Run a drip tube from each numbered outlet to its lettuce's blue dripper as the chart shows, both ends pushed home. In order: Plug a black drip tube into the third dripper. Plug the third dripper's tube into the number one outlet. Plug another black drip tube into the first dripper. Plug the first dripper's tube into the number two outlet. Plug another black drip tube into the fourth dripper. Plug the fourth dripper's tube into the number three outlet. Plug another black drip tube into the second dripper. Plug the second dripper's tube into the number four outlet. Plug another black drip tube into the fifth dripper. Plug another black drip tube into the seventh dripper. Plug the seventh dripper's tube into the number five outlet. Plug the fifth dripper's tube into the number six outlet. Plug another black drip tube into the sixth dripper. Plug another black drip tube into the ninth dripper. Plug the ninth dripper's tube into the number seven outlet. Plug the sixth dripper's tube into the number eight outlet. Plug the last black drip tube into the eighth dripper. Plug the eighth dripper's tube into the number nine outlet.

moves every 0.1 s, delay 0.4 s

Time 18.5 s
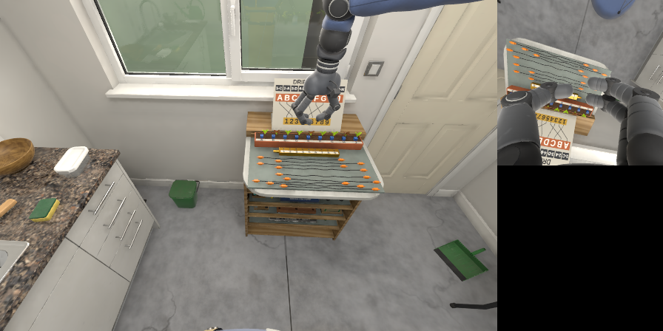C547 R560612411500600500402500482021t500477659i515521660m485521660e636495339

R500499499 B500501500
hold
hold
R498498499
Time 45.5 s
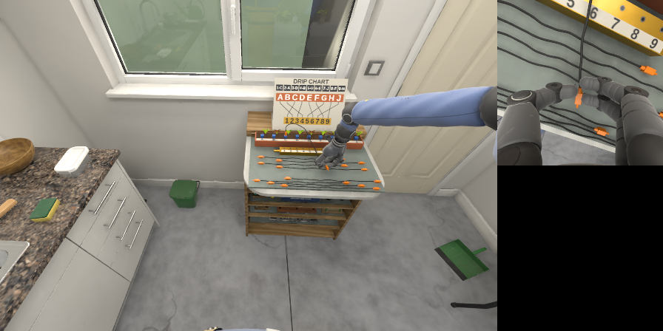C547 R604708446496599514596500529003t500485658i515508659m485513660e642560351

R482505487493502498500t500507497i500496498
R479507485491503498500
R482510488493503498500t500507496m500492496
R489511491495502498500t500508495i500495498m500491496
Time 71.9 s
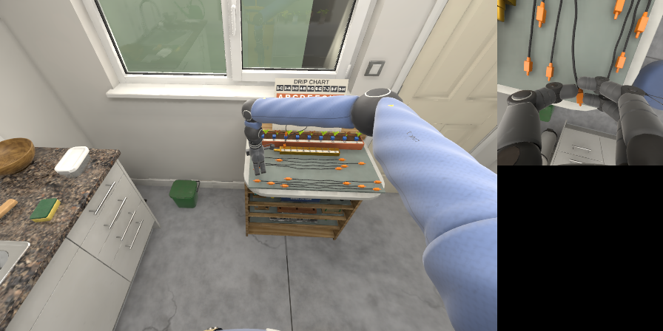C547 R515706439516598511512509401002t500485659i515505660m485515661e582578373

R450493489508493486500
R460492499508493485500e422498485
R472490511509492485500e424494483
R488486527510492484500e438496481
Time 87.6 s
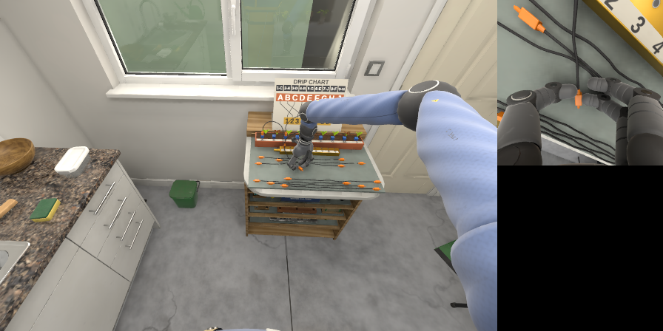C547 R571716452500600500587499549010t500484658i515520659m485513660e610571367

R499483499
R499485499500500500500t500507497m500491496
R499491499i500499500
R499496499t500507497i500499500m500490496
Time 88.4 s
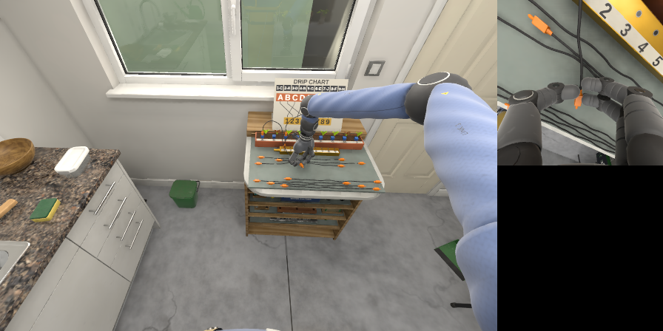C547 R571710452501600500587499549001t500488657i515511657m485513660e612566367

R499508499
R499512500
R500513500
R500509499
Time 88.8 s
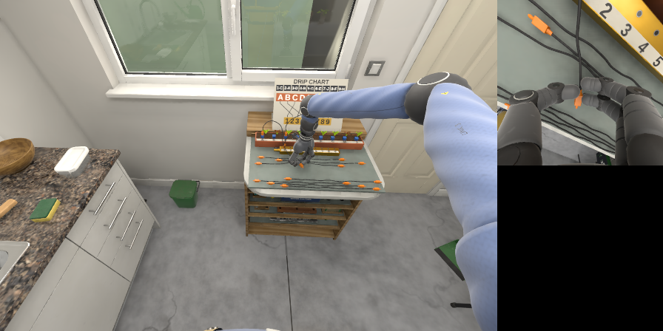C547 R571710452501600500587499549001t500488657i515510657m485513660e612566366

R499504499
hold
R500499498
hold
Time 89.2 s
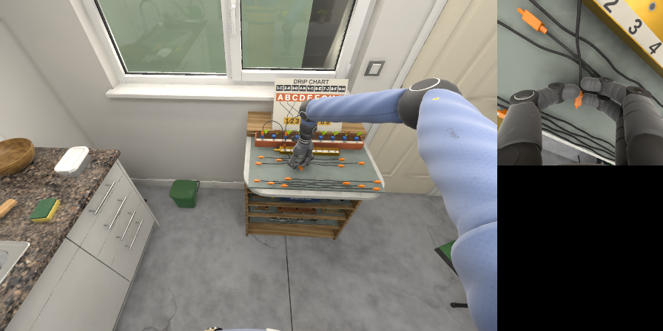C547 R571715452501600500587500549000t500489657i515510657m485513661e610570367

hold
Ri500498499
Rt500503497i500501500m500493496
Rt500496500i500506502m500501498
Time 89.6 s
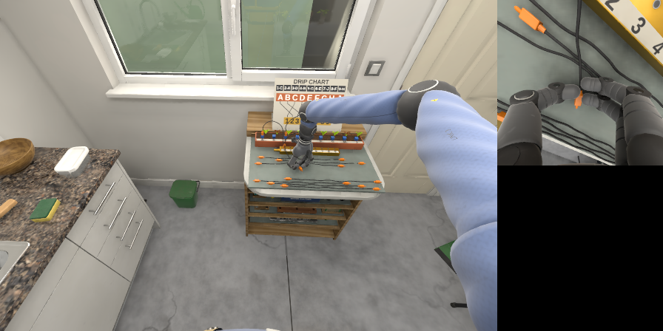C547 R571716452501600500587499549000t500489657i515510657m485513661e609571367

Rt500491502i500510503m500506499
Rt500491502m500507500
Rt500493501
Rt500497500
R499498499i500502501
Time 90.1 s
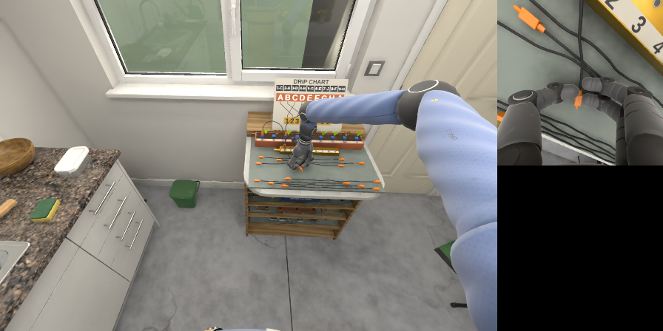C547 R571716452501600500587499549005t500486657i515513658m485514660e609571367

R499497499
R499494499
R499491499500498500500
R499490498500491500500
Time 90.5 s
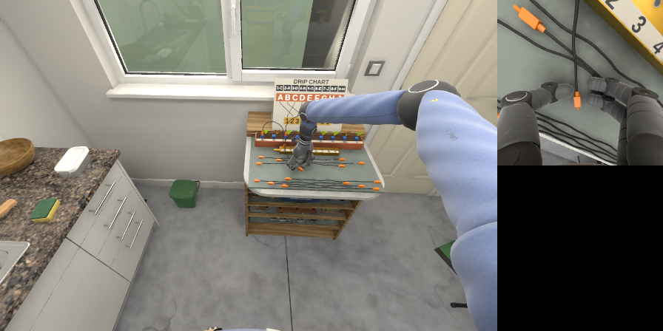C547 R571716452501600500587499549019t500478659i515519660m485520660e610571367

R498492498500484500500e486480507
R497495499500481500500e472466512
R498496499500480500500e464461515
R498497498500483500500e469472510
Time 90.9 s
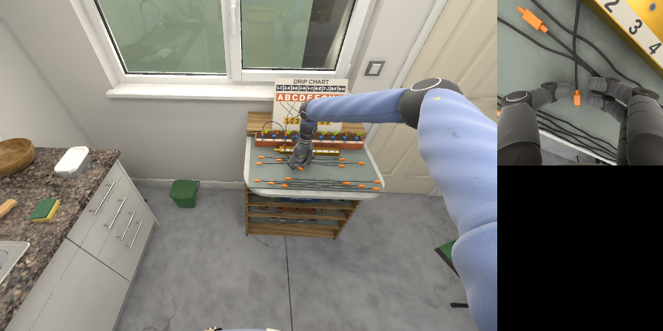C547 R571714452501600500586499551020t500478659i515520660m485520660e610570367

R499497497501491500500
R500497497501497500500
hold
R500499499
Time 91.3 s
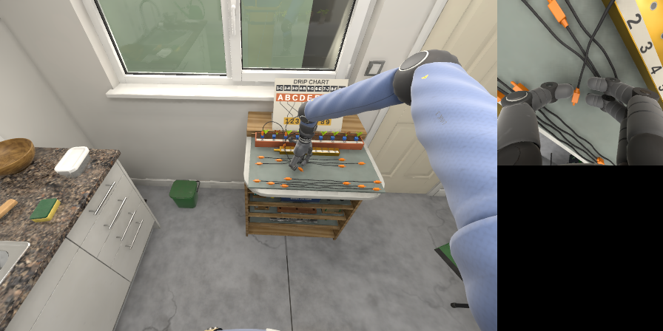C547 R571713452501600500568500573020t500478659i515520660m485520660e601555371

hold
hold
hold
hold
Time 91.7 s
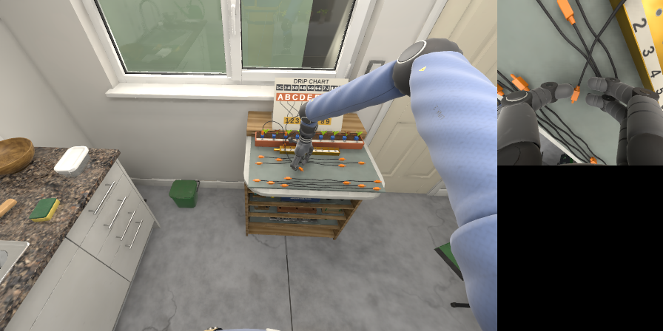C547 R571712451500600501564499577020t500478659i515520660m485520660e599550371

R500498498500504500500
R500499497500509500500
R500499497500514500500
R499500497500517500500e507517498
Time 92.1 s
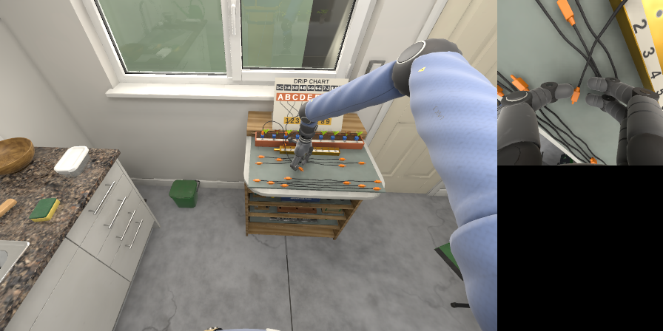C547 R571712451500600501564499577020t500478659i515520660m485520660e599550371

R499502496499516500500e508522497
R499505496499513500500e505522497
R499505498500508500500e499516501
R499505499
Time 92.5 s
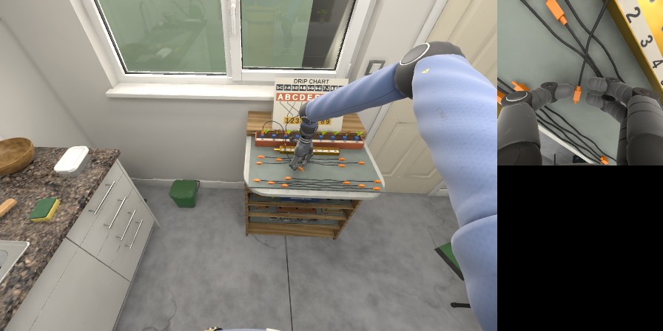C547 R571712451500600501575499566020t500478659i515520660m485520660e601552371

hold
hold
hold
hold
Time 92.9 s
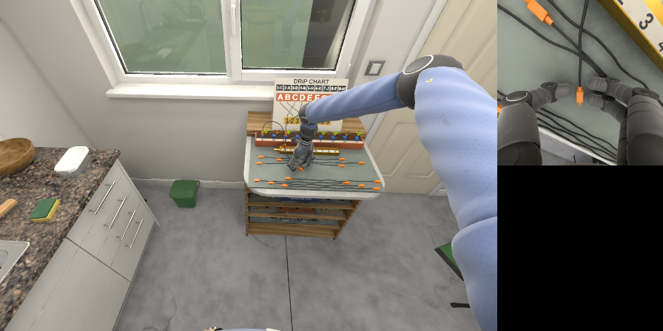C547 R571715450500600500585500553020t500478659i515520660m485520660e604558370

R499499499
R499500499
hold
hold
hold
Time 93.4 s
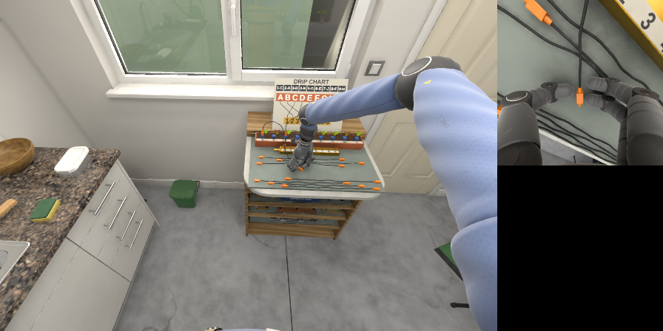C547 R571716450500600500585500553020t500478659i515520660m485520660e604559370

Rt500504500i500496500m500497500
Rt500506500i500495500m500495500
Ri500495500m500495500
Rt500504500i500495500m500495500
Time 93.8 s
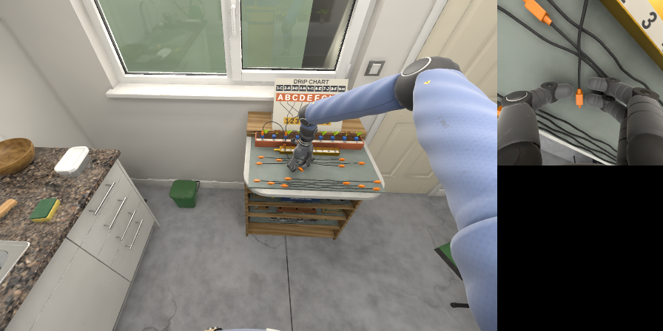C547 R571716450500600500585500553020t500478659i515520660m485520660e604559370

Rt500503500i500495500m500495500
Rt500503500i500495500m500495500
Rt500504500i500495500m500495500
Rt500499500i500495500m500500499
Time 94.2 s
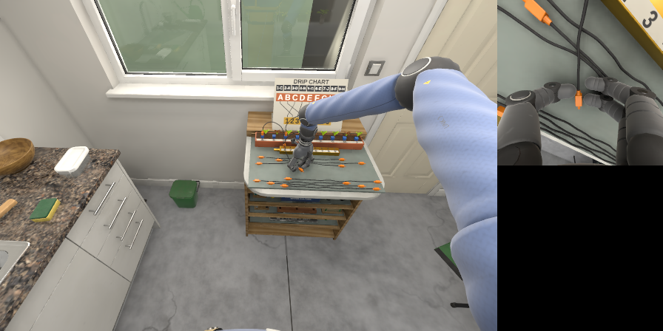C547 R571716450500600500585500553011t500483659i515516660m485516660e604559370

Rt500503498i500498499m500497499
Rt500507496i500495497m500493497
Rt500510494i500493495m500490495
Rm500491496
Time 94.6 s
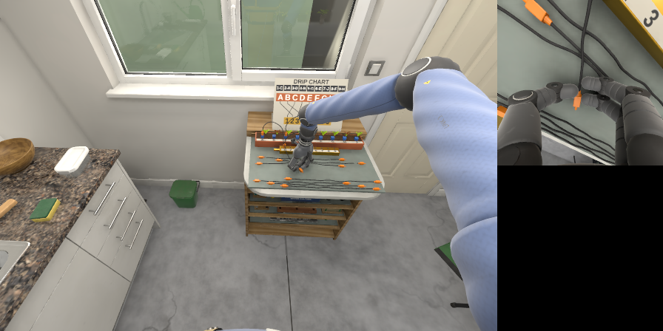C547 R571716450500600500585500553003t500486659i515511660m485512661e604559370

Rt500509495i500495497
hold
Rm500491496
R499498499
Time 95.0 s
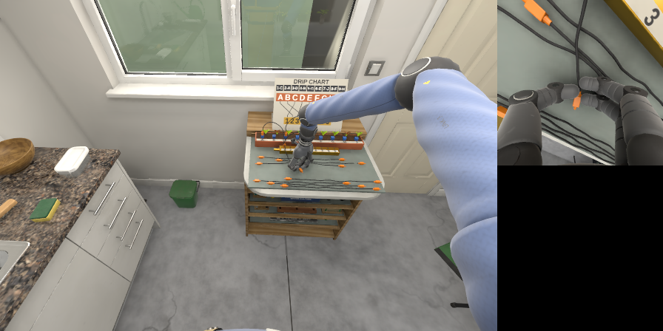C547 R571716450500600500585500553000t500488658i515507659m485511660e604559370

hold
R499496499
R499493499
R499488499
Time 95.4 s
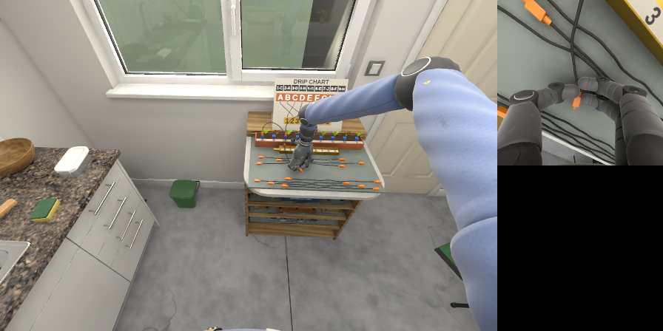C547 R571716450500600500585500553000t500488658i515506658m485511660e604559370

R499484499
R499483499
R499486498
R499491499
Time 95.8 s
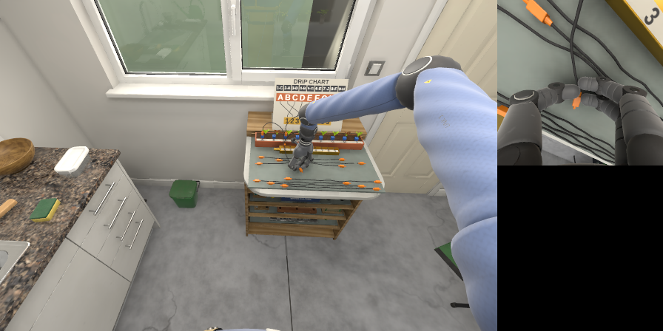C547 R571715450500600500585500553000t500489658i515506658m485511660e604558370

hold
hold
hold
R500503498
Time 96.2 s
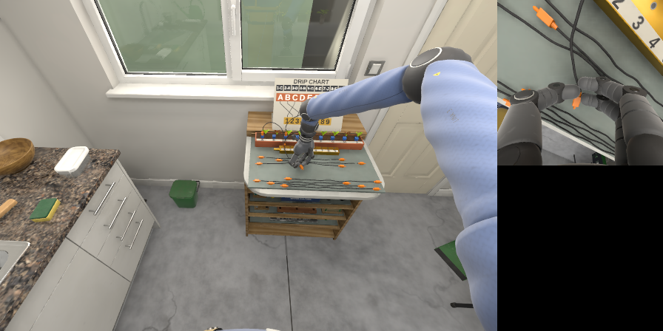C547 R571709450500600500585500553000t500489658i515506658m485511660e606553369

R500508498
R500512498
R499512499
R499509499
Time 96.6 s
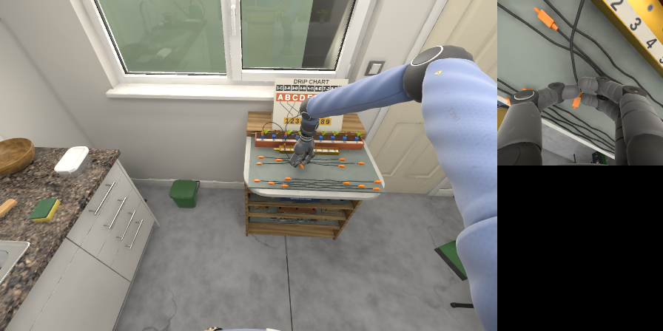C547 R571709450500600500585500553000t500489658i515506658m485511660e606553369

R499505499
hold
hold
hold
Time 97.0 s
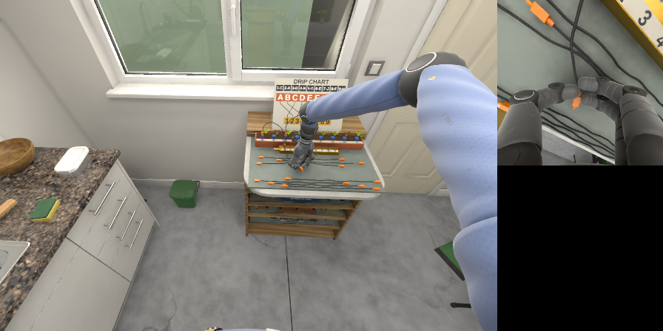C547 R571714450500600500585500553000t500489658i515506658m485511660e604557370

hold
R499499500
Rt500504497i500500499m500495497
Rt500496500i500508501m500503499
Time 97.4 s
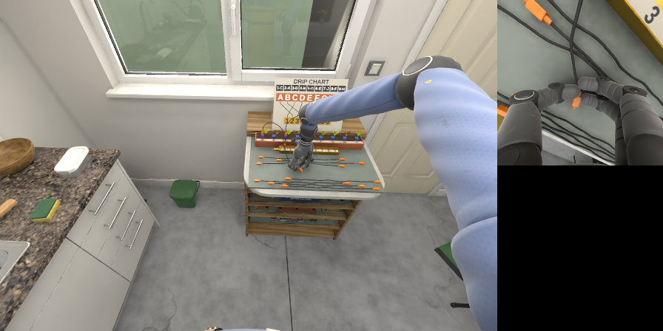C547 R571716450500600500585500553000t500489658i515506658m485511660e604558370

Rt500491501i500513502m500508500
Rt500490502i500513502m500508500
Rt500493501i500508501
Rt500497500
hold
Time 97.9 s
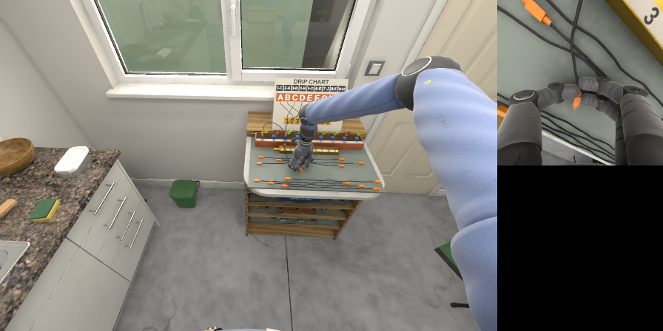C547 R571716450500600500585500553000t500487658i515508658m485512660e604558370

R499498499
R499494499
R499490499500498499500t500501500
R499490499500491499500
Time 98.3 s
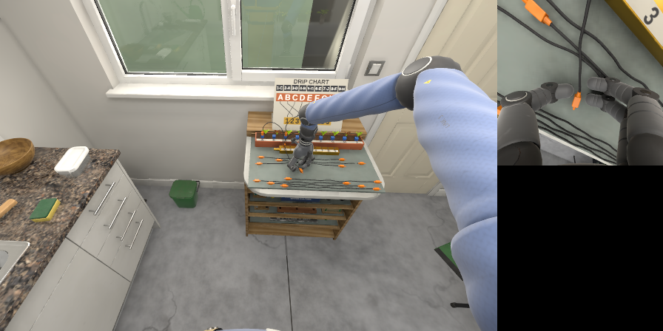C547 R571716450500600500585500553020t500478659i515520660m485520660e604558370

R499492498500482500500
R499495498500476500500e487491504
R499497498500480500500e482488506
R498498498
R499498498500498500500
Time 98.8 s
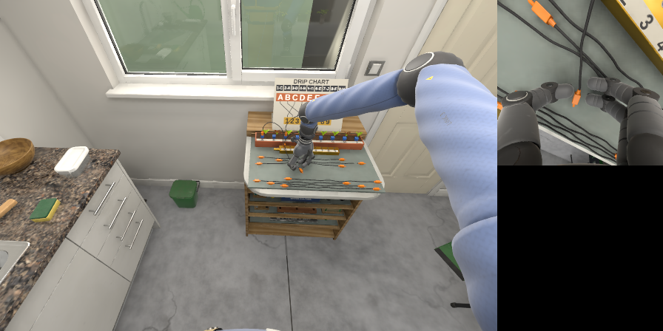C547 R571713450501600500582499558019t500479659i515520660m485520660e603556370

hold
hold
R499499499
hold
